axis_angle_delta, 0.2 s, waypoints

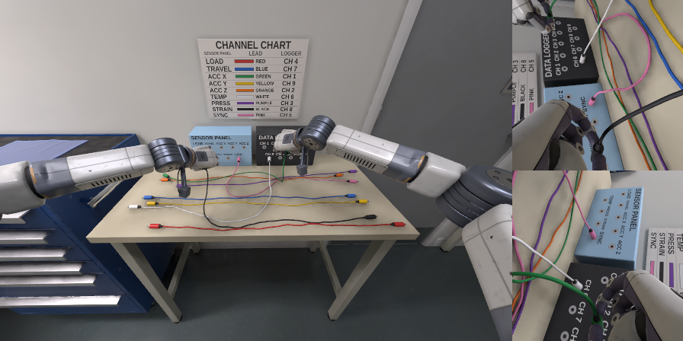R 734 -124 124, 68 -31 -67, 41 91 -1, 3, tips 17 34 106, 20 58 108, 7 45 63, -10 43 56, -22 42 51. L 688 195 83, 66 33 -67, -44 90 0, 3, tips 18 -34 106, 19 -58 108, 7 -45 63, -10 -43 56, -22 -42 51. Base. Head 0 34. Camera 138 0 434, 83 0 -55, 0 -100 0

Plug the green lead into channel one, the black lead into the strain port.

right position: 0.9 3.9 -0.1; rotation: 0.05 0.00 1.00 10.0; gripper: 0.0; thumb: 0.1 1.0 -0.5; index: 0.0 -0.9 -0.5; middle: 0.0 0.0 0.0; ring: 0.0 0.0 0.0; little: 0.0 0.0 0.0
left position: 3.1 -3.4 -0.2; rotation: 0.00 0.00 -1.00 10.0; gripper: 0.0; thumb: 0.1 -0.8 -0.4; index: 0.1 0.9 -0.5; middle: 0.0 0.0 0.1; ring: -0.1 0.1 0.1; little: 0.0 0.0 0.0
base: 0.0 0.0 0.0
head: 0.2 0.1
